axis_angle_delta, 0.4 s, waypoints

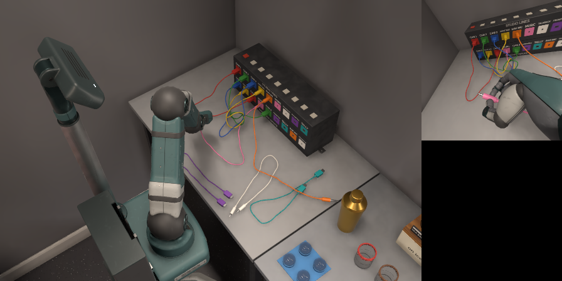R 404 452 139, -13 77 -63, 92 -15 -36, 1, tips 18 34 106, 19 57 108, 7 45 64. Base. Camera -115 -640 1497, 29 55 -78, 84 -54 -6

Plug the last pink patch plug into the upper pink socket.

position: 6.3 -8.7 5.0; rotation: 0.15 0.48 -0.87 31.3; gripper: 0.0; thumb: 0.1 0.5 -0.3; index: 0.1 -0.5 -0.3
base: 0.0 0.0 0.0
